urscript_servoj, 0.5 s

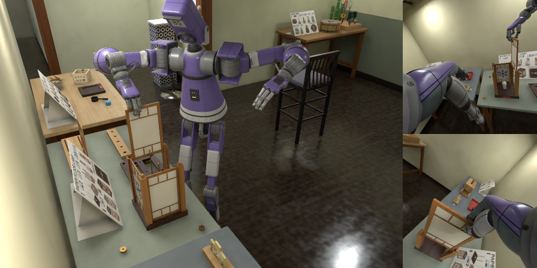R joints 110 41 -79 92 96 -66 4, 522 -69 488, 1 6 -100, 65 76 6, 2, tips 15 38 124, 23 55 125, 6 55 125, -10 43 55. L joints 86 125 -67 119 140 -51 -23, 288 400 489, 17 -38 -91, -95 20 -26, 96, tips 15 12 123, 21 -106 124, 4 -106 125, -13 -107 122. Torso joints 519. Base. Camera 1566 616 1095, -80 -31 -51, -35 94 -2
servoj([1.9233, 0.7089, -1.3778, 1.6105, 1.6749, -1.1436, 0.0717]) # right
rq_move(250) # right
set_thumb([0.015, 0.038, 0.124]) # right
set_index([0.023, 0.055, 0.125]) # right
set_middle([0.006, 0.055, 0.125]) # right
set_ring([-0.010, 0.043, 0.055]) # right
servoj([1.5030, 2.1758, -1.1625, 2.0787, 2.4382, -0.8831, -0.4036]) # left
rq_move(0) # left
set_thumb([0.015, 0.012, 0.123]) # left
set_index([0.021, -0.106, 0.124]) # left
set_middle([0.004, -0.106, 0.125]) # left
set_ring([-0.013, -0.107, 0.122]) # left
set_torso([0.519])
set_base([0.000, 0.000, 0.0000])

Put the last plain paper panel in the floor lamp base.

servoj([1.9329, 0.7240, -1.3934, 1.6199, 1.6683, -1.1402, 0.1033]) # right
rq_move(255) # right
set_thumb([0.015, 0.047, 0.121]) # right
set_index([0.022, 0.050, 0.124]) # right
set_middle([0.006, 0.051, 0.123]) # right
set_ring([-0.010, 0.043, 0.056]) # right
set_base([0.000, 0.000, -0.0001])
